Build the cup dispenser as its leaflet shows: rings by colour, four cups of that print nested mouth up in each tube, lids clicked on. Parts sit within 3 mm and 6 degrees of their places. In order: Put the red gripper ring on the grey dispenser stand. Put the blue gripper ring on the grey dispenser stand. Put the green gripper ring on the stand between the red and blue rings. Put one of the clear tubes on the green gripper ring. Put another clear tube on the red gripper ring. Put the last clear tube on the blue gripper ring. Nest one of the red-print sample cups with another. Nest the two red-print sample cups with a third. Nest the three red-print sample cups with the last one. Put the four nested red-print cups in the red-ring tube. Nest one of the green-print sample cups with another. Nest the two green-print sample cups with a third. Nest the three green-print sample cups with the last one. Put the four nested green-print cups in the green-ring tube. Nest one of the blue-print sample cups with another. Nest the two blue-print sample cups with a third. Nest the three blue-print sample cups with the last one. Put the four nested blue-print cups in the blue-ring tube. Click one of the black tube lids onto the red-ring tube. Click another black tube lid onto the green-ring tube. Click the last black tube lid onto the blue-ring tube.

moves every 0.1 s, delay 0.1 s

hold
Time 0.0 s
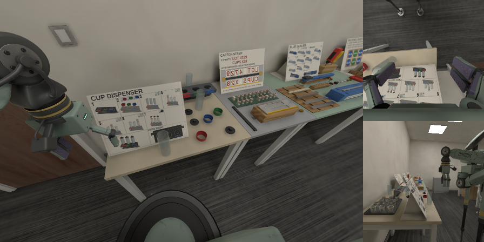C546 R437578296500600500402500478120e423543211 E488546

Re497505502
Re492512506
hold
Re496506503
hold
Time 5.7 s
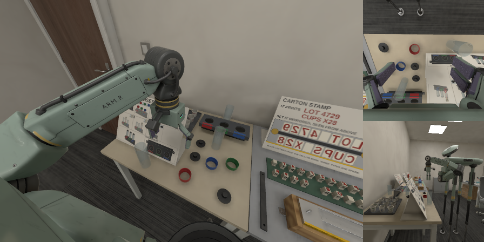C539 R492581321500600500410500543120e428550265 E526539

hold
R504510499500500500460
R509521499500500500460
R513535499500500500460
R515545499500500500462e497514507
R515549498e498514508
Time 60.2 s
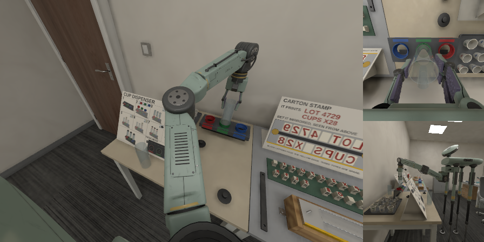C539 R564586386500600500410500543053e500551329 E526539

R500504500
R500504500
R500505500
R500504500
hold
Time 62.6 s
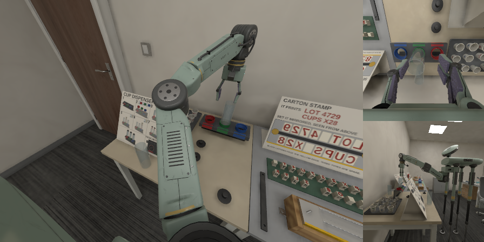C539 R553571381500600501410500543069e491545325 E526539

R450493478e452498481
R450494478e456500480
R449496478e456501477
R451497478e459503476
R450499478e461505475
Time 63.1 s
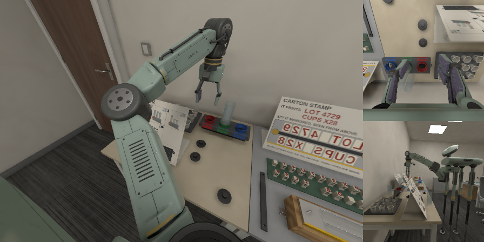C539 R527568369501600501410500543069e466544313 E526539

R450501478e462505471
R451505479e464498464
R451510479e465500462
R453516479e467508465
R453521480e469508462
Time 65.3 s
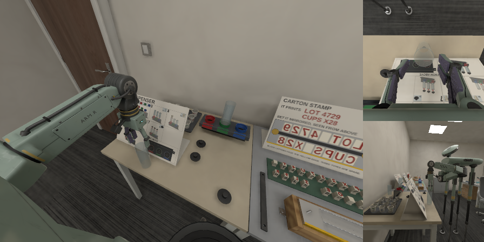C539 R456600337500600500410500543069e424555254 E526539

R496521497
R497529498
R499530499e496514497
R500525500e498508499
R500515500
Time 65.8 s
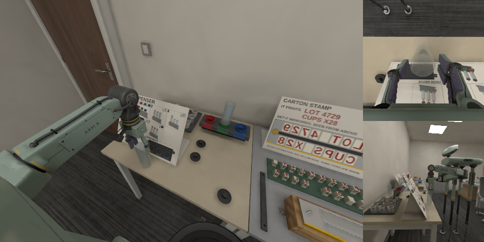C539 R455611336501600500410501543069e422561253 E526539

R500507500
hold
hold
R500500500500500501477
hold
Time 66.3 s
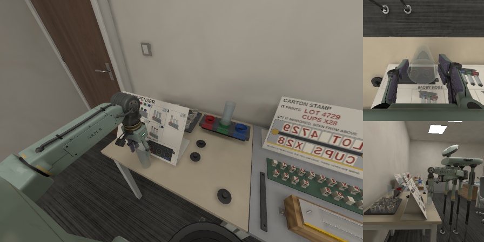C539 R455615336500600500410500543069e422563253 E526539

R500500500500500500500
hold
hold
hold
hold
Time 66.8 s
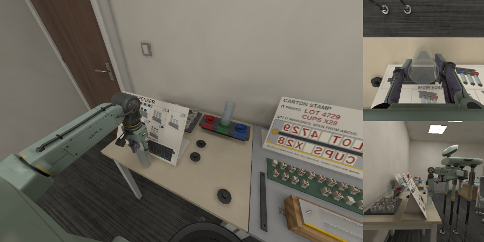C539 R455615336500600500410500543053e422563253 E526539

R500500500500500500492
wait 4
R505490500
R512480500
R524471501
R534466502e509478517
R540465503e511475520
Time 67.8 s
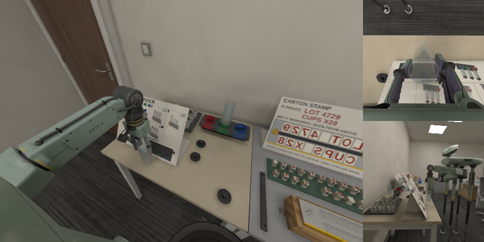C539 R460608337500600500410500543053e423559255 E526539

R541467503e512476521
R541468503e514477522
R541468503e513487527
R541469502e512494531
R542470503e514494533
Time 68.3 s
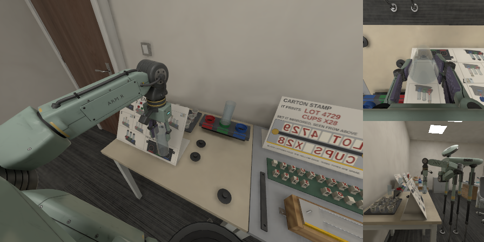C539 R482589338499600500410499543053e429547268 E526539

R542475503e517496535
R545480503e519499538
R547488503e522498537
R549495505e525497537
R548500511
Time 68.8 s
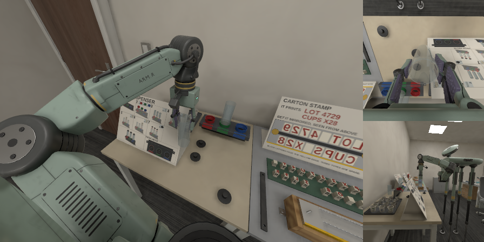C539 R506577340500600500410500543053e439544287 E526539

R545501520
R535501532
R526501542e532497528
R522501549e533499527
R520501550e534501526
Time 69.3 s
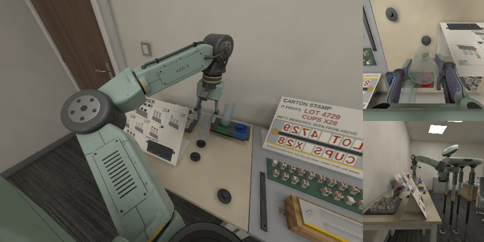C539 R527577354500600499410500543053e456542306 E526539

R519501550e536503525
R519501550e539504524
R518502550e542505523
R518503550e545505521
R515507541e538507516
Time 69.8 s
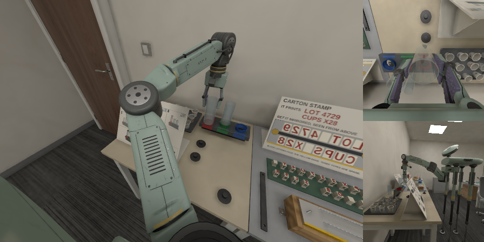C539 R538577381500600498410501543053e478544320 E526539

R512511532e530508512
R506513521
R502512511
R500507505
hold
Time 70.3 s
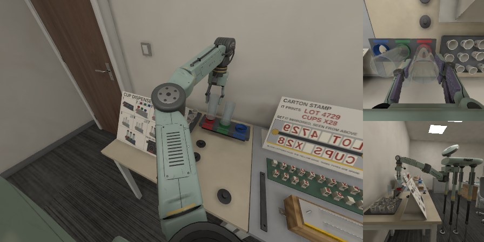C539 R544583395500600500410500543053e492548326 E526539

hold
hold
R499500500
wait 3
R500501500
R500503501
R499504501
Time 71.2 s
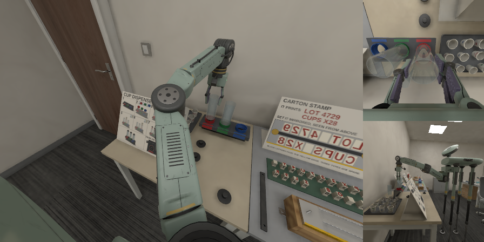C539 R544584396500600500410500543053e492548326 E526539

R500504500
R500504500
R500504500
R500505500
R500505500
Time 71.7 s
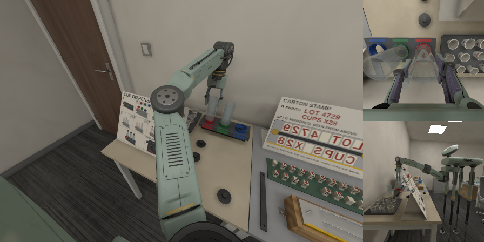C539 R544586396500600500410500543053e491550327 E526539

R500505500
R500505500
R500503500
hold
hold
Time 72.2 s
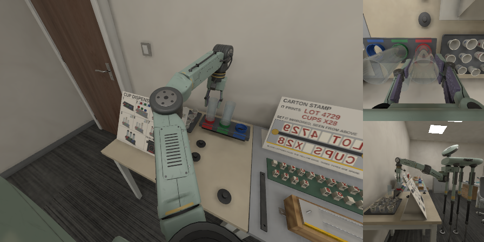C539 R544588396500600500410500543053e490551327 E526539

R500501500500500500511
hold
hold
hold
hold
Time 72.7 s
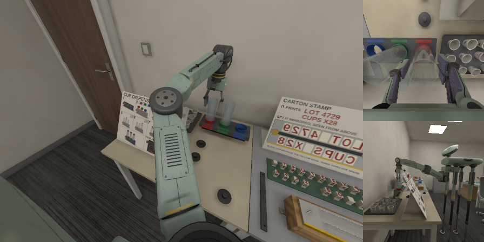C539 R544589396500600500410500543064e490551327 E526539

hold
R500493500
R500485500
R501480500
R502479499
R503479498e510488496
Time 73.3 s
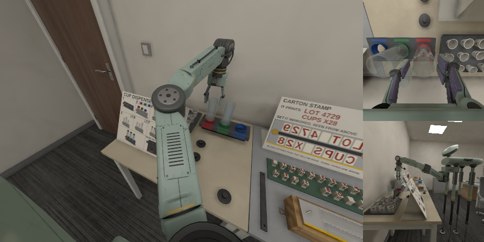C539 R544582396500600500410500543064e492549327 E526539

R506480496e511488496
R514480492e512489496
R520482488
R521487487
R519495488
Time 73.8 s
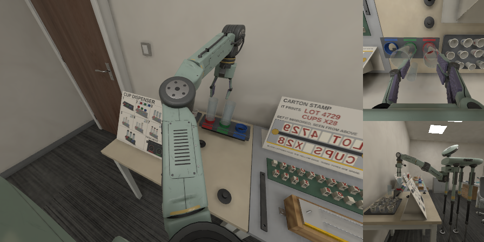C539 R551571392500600500410500543064e498543325 E526539

R513504492
R507508496
R502506499
hold
hold
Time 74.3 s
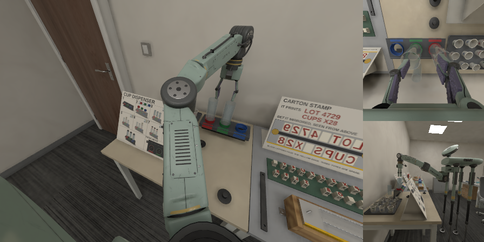C539 R556573389500600500410500543064e500543325 E526539

hold
B501503500
B504508500
B508514500
B511520500
B513525500
B515530500
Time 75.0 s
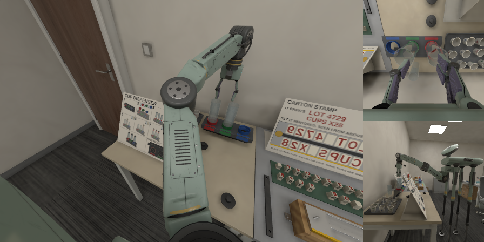C539 R555573389500600500410500543064e499543325 E526539

B517534500
B519537500
B520539499
B521541499
B521541500
